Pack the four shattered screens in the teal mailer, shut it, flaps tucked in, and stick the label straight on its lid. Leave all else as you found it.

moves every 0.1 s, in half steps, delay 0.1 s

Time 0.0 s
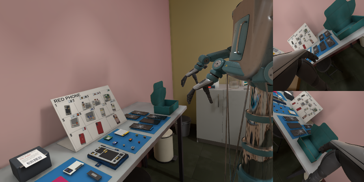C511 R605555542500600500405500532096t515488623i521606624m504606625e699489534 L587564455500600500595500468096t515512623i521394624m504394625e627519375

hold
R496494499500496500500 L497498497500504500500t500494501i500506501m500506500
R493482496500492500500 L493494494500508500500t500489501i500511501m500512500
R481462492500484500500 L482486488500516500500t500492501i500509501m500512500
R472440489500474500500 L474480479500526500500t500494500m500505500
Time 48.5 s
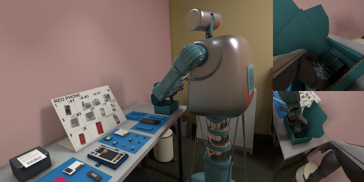C511 R610569593500600500401500515096t515488623i521606624m504606625e702503576 L559600552499600501582501443063t515492624i521414625m504414625e535549478

hold
L500500500500498502500
hold
L500500500500500500500
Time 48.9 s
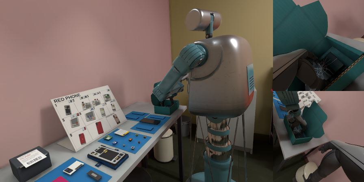C511 R610569593500600500401500515096t515488623i521606624m504606625e702503576 L559601552498600501582502443063t515492624i521414625m504414625e536550479

Lt500490500i500506500m500504500
L500500500t500501500i500501500m500501500
Li500499500m500499500
Lt500501500i500498500m500498500
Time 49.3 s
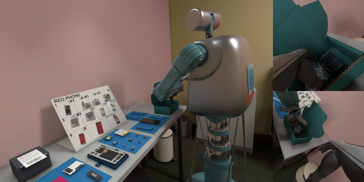C511 R610569593500600500401500515096t515488623i521606624m504606625e702503576 L559601552499600501582502443064t515493624i521414625m503414626e536550479

Lt500501500i500497500m500497500
Lt500502500i500497500m500497500
Lt500504500i500496500m500496500
Lt500503500m500498500
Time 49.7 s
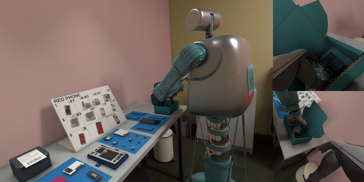C511 R610569593500600500401500515096t515488623i521606624m504606625e702503576 L559601552498600501582502443069t515495624i521411625m503411626e536550479

Li500499500
Lm501500500
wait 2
L500494500
L500482498e493490504
L502458499e488484509
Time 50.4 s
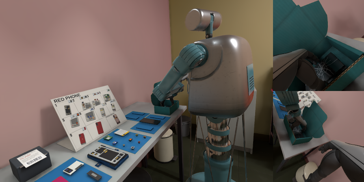C511 R610569593500600500401500515096t515488623i521606624m504606625e702503576 L559601552498600501582502443074t515498624i521409625m504409626e536550479

L502434499e487480513
L501420488500502500500e480478508
L497422470498506500500e468480495
L494440464498510500500
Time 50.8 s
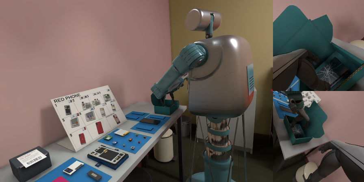C511 R610569593500600500401500515096t515488623i521606624m504606625e702503576 L559588551499600501582502443074t515498624i521409625m504409626e532546480

L493464468499510498500
L495484478
L498496489498502500500
hold
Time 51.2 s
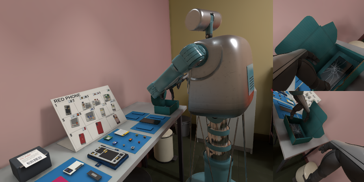C511 R610569593500600500401500515096t515488623i521606624m504606625e702503576 L558579545500600501578501438074t515498624i521409625m504409626e527544477

hold
hold
B498497502
B492488509
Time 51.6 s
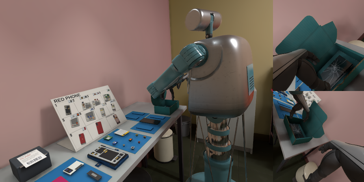C511 R610569593500600500401500515096t515488623i521606624m504606625e702503577 L558579544500600500578500438074t515498624i521409625m504409626e527544477

B485475518
B479463526
B475455532
B473451534
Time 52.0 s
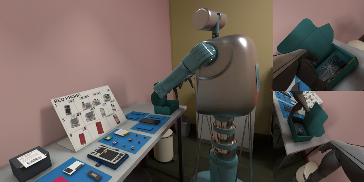C511 R616569596500600500400500509096t515488623i521606624m504606625e707503583 L567579544500600500582500442074t515498624i521409625m504409626e537544475

B474452534
B476456531
B481465525
B487477517
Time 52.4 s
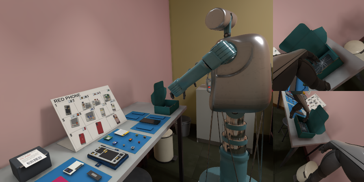C511 R625569602500600500400500499096t515488623i521606624m504606625e718503599 L582579545499600500587501451074t515498624i521409625m504409626e560544474

B494490508
hold
hold
hold
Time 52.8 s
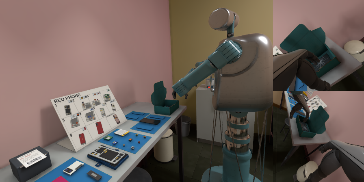C511 R627569603500600500400500497096t515488623i521606624m504606625e720503604 L585579545499600500588500453074t515498624i521409625m504409626e566544474

hold
hold
hold
R489494493500504500500t500501501i500499501m500498500 L495500497504502499500t500498500i500502500m500501500
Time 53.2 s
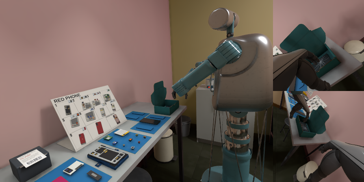C511 R627569603500600500400500497096t515488623i521606624m504606625e720503603 L585579545499600500588500453074t515498624i521409625m504409626e566544474

R475484484501508502500t500507501i500493501m500493500 L488500491511504496500t500493500i500508500m500507500
R454470471501516504500t500511501i500488501m500488500 L478502480520506492500t500488500i500512500m500512500
R435458460503524507500t500515501i500486501m500488500 L470502472527508490500t500488500i500512500m500512500
R423450453502528509500t500513500i500488500m500488500 L466502469532510487500t500489500i500512500m500512500
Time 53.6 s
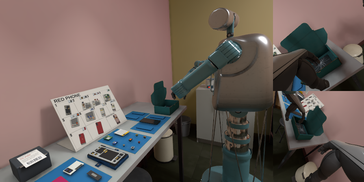C511 R620565599498600501400498505085t515496624i521596626m504598625e718515603 L582579543503599510587502450058t515490624i521418625m504417626e563545467

R419446450502530509500t500512500i500489500m500488500 L464502469536512486500t500490500i500510500m500511500
R417444450503530507500t500513500i500489500m500488500 L465504467536512486500t500492500i500505500m500506500
R417444450503530507500t500514500i500489500m500488500 L463504467536512488500t500498500i500503500m500504500e484488383
R417446450502530509500t500512500i500488500m500488500 L462504469536512488500t500497500
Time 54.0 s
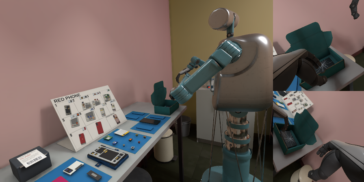C511 R600552588492600504405491530051t515514624i521580626m504581625e688537602 L573580537516592537582508443035t515479624i521428625m504428626e556545438

R418446448504530509500t500505500i500497500m500492500 L462504469536512488500t500498499i500503499m500503499
R416448447504528509500t500506499i500494499m500497499 L464504469536512486500t500499500i500501500m500501500
R414452447502526509500t500499500i500497500m500498500 L464504469536510486500t500499500
R411462450503522507500t500503500i500496500m500497500 L464508471536510488500
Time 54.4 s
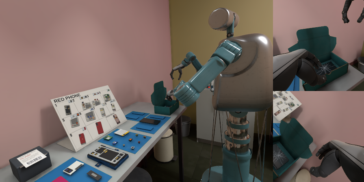C511 R584542578487599508413485547037t515521624i521573625m504574625e665539598 L567580532527579555579515440032t515477624i521430625m504430625e557543421

R407474451504518507500t501509499i500494499m500496500 L469514474531510489500
R402488452504510509500t500501500i500499500m500499500 L479524483520508492500
R402498454504504509500t500506499i500495499m500498499 L492530492511504496500
R405504457504502507500t499497500i500502500m500499500e441470463 L500520498
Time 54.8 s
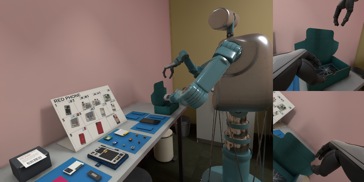C511 R563537568483598512420480556029t516526624i521569625m504571625e641536588 L561583527536566566576520438032t515477624i521430625m504430626e561542410

R413506461504500507500e449462474 L502506500
R433506472503498507500t500497501i500503501m500500501e466474480
R457506484501498504500
R481504493
